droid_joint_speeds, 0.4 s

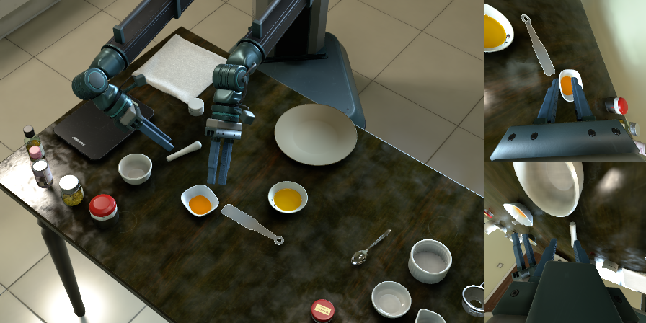R joints 34 190 206 45 -102 43, 762 -454 809, 22 68 -70, -90 -14 -42, 34. L joints -34 179 235 -20 -44 -101, 895 -340 819, 72 -21 -66, 33 -74 59, 24. Torso joints 488. Camera 1956 -384 2186, -63 6 -78, 10 100 0

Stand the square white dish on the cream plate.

[-0.03, 0.008, 0.008, -0.10, -0.07, 0.02, 0.57, 0.02, 0.005, 0.004, 0.12, -0.04, -0.08, 0.70, 0.002]
